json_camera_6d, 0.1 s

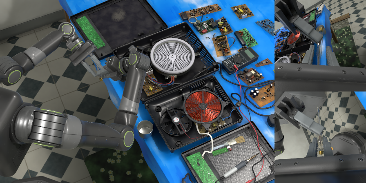R -145 -69 1853, -73 20 65, 65 49 58, 14. L -162 -84 1880, 64 77 2, -75 61 26, 30. Camera 1699, -2 -55 -83
{"right": {"position": [-0.145, -0.069, 1.853], "rotation": [0.206, -0.849, 0.487, 0.652, 0.490, 0.579], "gripper": 0.014}, "left": {"position": [-0.162, -0.084, 1.880], "rotation": [-0.187, 0.179, -0.966, -0.748, 0.611, 0.258], "gripper": 0.030}}

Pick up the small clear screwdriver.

{"right": {"position": [-0.145, -0.069, 1.853], "rotation": [0.206, -0.849, 0.486, 0.652, 0.490, 0.579], "gripper": 0.000}, "left": {"position": [-0.163, -0.084, 1.880], "rotation": [-0.187, 0.180, -0.966, -0.748, 0.611, 0.258], "gripper": 0.030}}
